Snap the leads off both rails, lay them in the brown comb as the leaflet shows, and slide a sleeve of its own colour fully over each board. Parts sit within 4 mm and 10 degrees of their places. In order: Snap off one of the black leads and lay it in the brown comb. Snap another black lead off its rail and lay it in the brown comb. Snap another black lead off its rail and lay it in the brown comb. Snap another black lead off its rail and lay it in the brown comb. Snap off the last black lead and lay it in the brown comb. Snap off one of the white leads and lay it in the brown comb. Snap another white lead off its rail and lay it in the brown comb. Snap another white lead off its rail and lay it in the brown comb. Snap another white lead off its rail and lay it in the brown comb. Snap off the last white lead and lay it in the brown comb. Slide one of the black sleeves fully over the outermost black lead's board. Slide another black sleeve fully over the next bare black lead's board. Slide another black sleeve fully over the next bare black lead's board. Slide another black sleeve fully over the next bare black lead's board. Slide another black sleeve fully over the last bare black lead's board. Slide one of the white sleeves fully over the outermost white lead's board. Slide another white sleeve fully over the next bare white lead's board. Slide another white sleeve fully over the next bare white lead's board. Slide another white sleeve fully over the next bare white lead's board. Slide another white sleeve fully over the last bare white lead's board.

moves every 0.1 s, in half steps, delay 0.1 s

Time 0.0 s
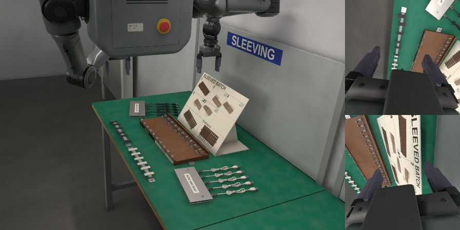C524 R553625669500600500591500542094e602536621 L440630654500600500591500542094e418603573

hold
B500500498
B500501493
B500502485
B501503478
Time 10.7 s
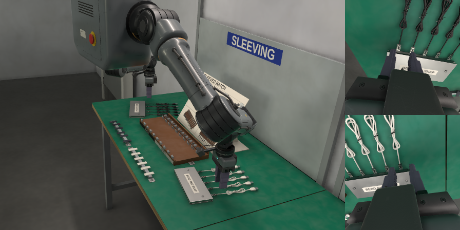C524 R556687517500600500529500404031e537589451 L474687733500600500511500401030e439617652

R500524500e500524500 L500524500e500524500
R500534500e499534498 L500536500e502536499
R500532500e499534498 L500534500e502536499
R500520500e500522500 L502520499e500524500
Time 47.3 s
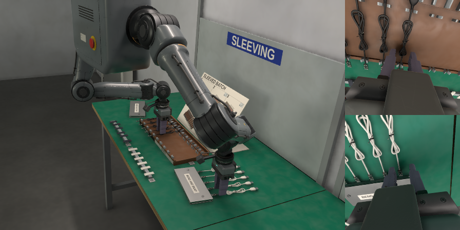C524 R556695517500600500529500404031e536593452 L497689628499600500542500409030e410627605

Re491480510 L500462500e500462500
Re491478510 L501464502e500462500
Re492480509 L501466502e500464500
Re492482509 L500468500e499468498
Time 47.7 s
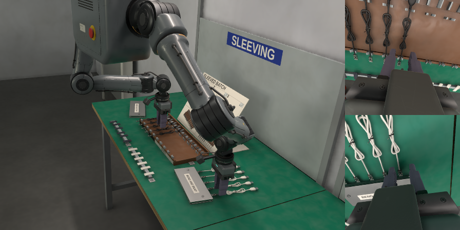C524 R556695517500600500529500404031e534589455 L497681628499600500542500409030e410619605

R500498500e494484506 L499474498e499474498
Re495488504 L500480500e498480501
L500488500e498488501
Le499496498
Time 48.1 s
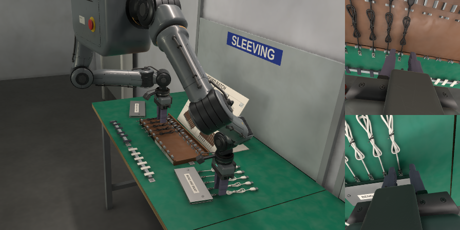C524 R556695517500600500529500404031e533586456 L497676628499600500542500409030e410614605

hold
L500498500
hold
hold
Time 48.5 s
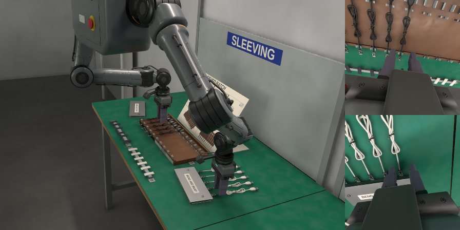C524 R556695517500600500529500404031e533586456 L497676628499600500542500409030e410614605

hold
R499500496 B500500502
R499500492500502500500 B499500506
R498498488500504500500 B498500509
R496500482500506500500 B498500512
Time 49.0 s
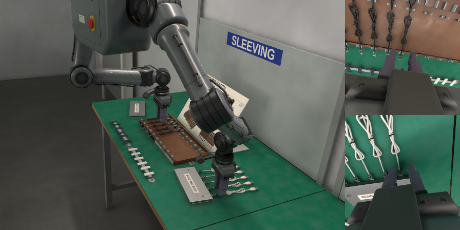C524 R557695517500600500529500404031e534585456 L495675628499600500543500410030e409614604

R495500479500506500500 B498501515
R497500478500506500500 B497501518
R494500477500508500500 B497501519
R493500473500510500500 B497500520
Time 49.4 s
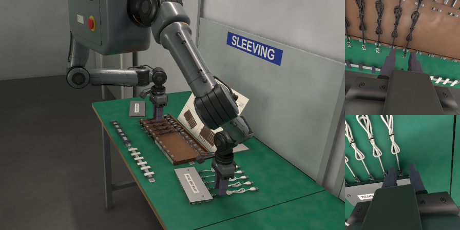C524 R556695517500600500529500404031e537583457 L490675630499600500548500412030e405614602

R497500473500508500500 B497500521
R497500472500508500500 B497501521
R493500473502508499500 B497501521
R492500475500508500500 B497501519
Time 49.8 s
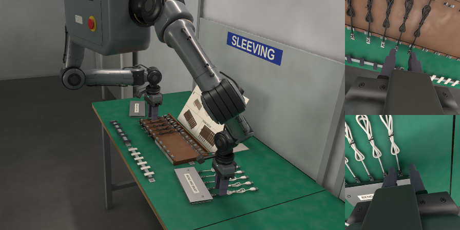C524 R556695517500600500529500404031e541579458 L484675632500600500553500415030e401614598

R497498478500506500500 B497500517
R498498482500506500500 B497500515
R499500484 B498500512
R499500490500504500500 B499500509
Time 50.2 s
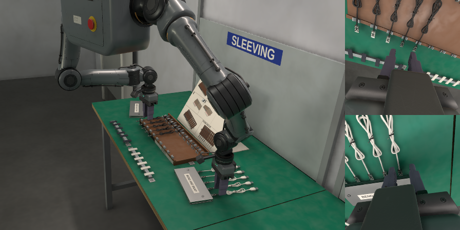C524 R556695517500600500529500404031e544577459 L479676632500600500557500418030e398614595

R500500494 B499500505
hold
hold
hold
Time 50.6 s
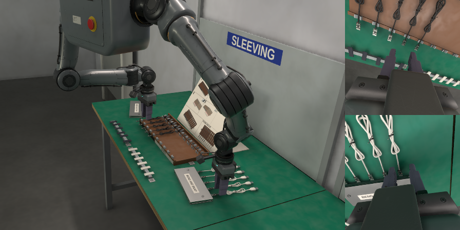C524 R557695517500600500529500404031e545576459 L478676633499600500558500419030e397614594

L498500501500500500496
L483502506500502500500
R503500501 L463506515500506500500
R511502507 L437510526500512500500
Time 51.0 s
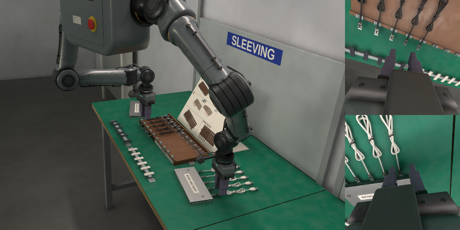C524 R557695517500600500529500404031e545576459 L474676634500600500556500417030e395614592

R524504513 L417514535500516500500
R539512521500502500500 L408516540502516499500
R547520526 L409516537502516499500
R530524519 L430510530500512500500
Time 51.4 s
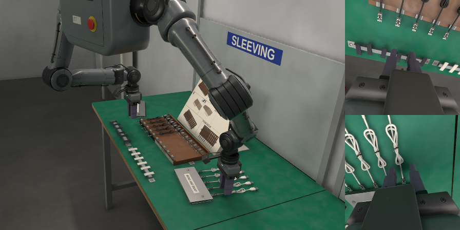C524 R565697521500600500528500404031e546581464 L455679642500600500546500411026e390611581

R511524507 L454506520500508500500
R504516499 L477504508
L492502503
hold
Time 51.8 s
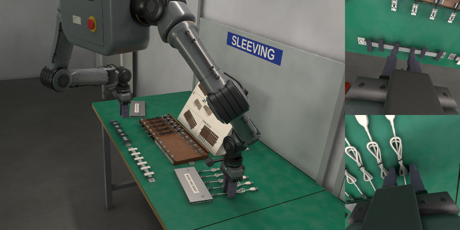C524 R566701522500600500528500404031e545584467 L448680645500600500542500409026e391610577

R500498500500500500470
hold
R500500500
hold
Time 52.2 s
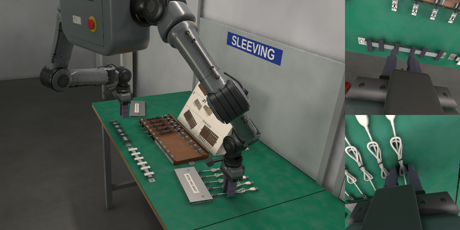C524 R566701522500600500528500404021e545584466 L448680645500600500542500409026e391610578

hold
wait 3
R502490499
R503482501501500497500
R502476499506500485500
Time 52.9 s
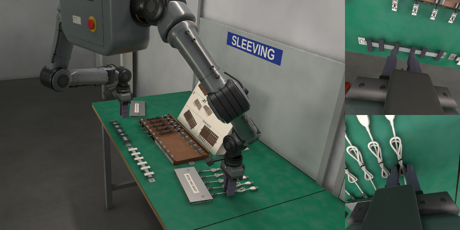C524 R566699522501600500528500404020e545582465 L448680645500600500542500409026e391610578

R500474500507500472500
R497476499507500472500
R498482501507500477500
R500490500
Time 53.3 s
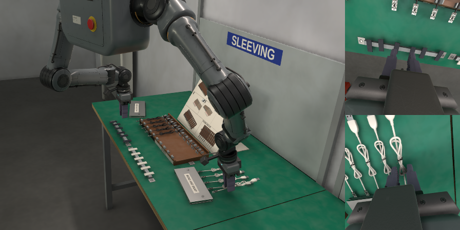C524 R566694522520598506528500404020e544576458 L448680645500600500542500409026e391610578

R499498498502500495500
R500500500
hold
R499498503
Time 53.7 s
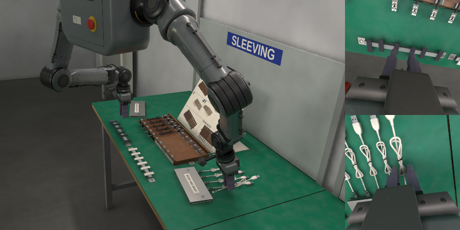C524 R566693522522597507528500404020e544575458 L448680645500600500542500409026e391610578

R492490509499498503500
R482482521498496507500
R464478544495494510500
R450476564494492513500
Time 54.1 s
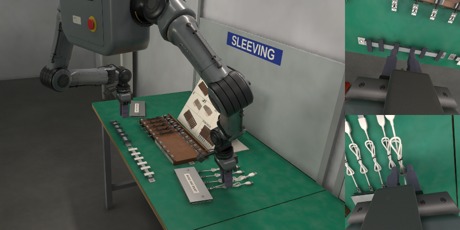C524 R562690527518598505531500405020e544577459 L448680645500600500542500409026e391610578

R439484576496490512500
R437494576496492512500e486560547
R436500577496492512500
R438500578495492510500
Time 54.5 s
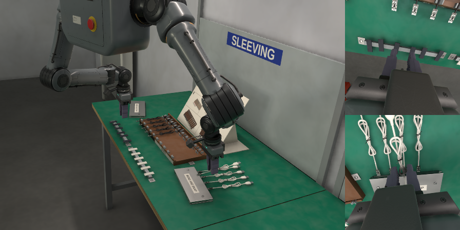C524 R548688544508600503537500407020e541589469 L448680645500600500542500409026e391610578

R436498577495492510500
R436498577496492512500
R437498576497494510500
R440498578
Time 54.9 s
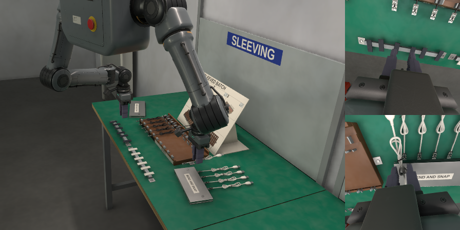C524 R534687561501600500542500409020e534603486 L448680645500600500542500409026e391610578

R439498576
R442498573e472532571
R457496555e481520555
R476496534
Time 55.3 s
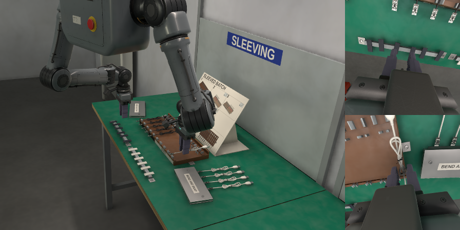C524 R522687576500600500542500409020e527610500 L448680645500600500542500409026e391610578

R488500515
hold
hold
hold
R499512498
